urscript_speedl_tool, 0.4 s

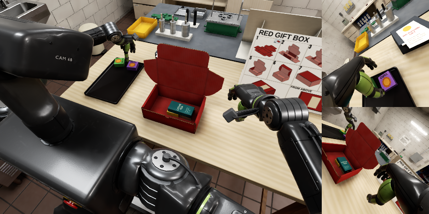R 215 485 386, 0 97 26, -7 -26 96, 61, tips 15 9 124, 21 85 125, 4 85 125, -13 85 121, -28 87 109. L -205 613 889, -1 100 1, -23 1 -97, 70, tips 15 -4 125, 24 -89 125, 6 -89 125, -10 -41 66, -21 -39 60. Base. Camera 1549, -4 77 64, 100 5 0

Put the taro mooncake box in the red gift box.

speedl(in_tool([0.000, 0.000, 0.000, 0.00, 0.00, 0.00]), a=5) # right
rq_move(94) # right
set_thumb([0.000, 0.000, 0.000]) # right
set_index([0.000, 0.000, 0.000]) # right
set_middle([0.000, 0.000, 0.000]) # right
set_ring([0.000, 0.000, 0.000]) # right
set_little([0.000, 0.000, 0.000]) # right
speedl(in_tool([0.007, 0.018, 0.138, 0.01, 0.00, -0.03]), a=5) # left
rq_move(70) # left
set_thumb([0.000, 0.000, 0.000]) # left
set_index([0.000, 0.000, 0.000]) # left
set_middle([0.000, 0.000, 0.000]) # left
set_ring([0.000, 0.000, 0.000]) # left
set_little([0.000, 0.000, 0.000]) # left
set_base([0.000, 0.000, 0.000])
